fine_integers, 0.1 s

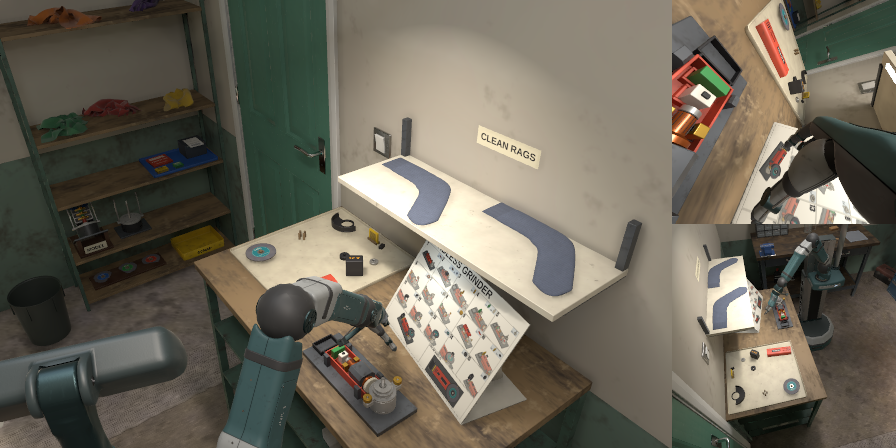R 339 -553 102, -24 -47 -85, 89 -45 0, 62, tips 15 -6 124, 16 99 125, 6 43 74. Base. Camera -505 162 1139, 70 -47 -54, -57 -82 -2
33896,-55280,10196,23656,14552,-6750,6183,1520,-576,12437,1555,9886,12528,604,4329,7446,0,0,0

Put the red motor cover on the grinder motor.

37025,-55091,9781,23271,15019,-6627,5055,1542,376,12449,1552,9311,12567,628,4401,7483,-13,0,-3
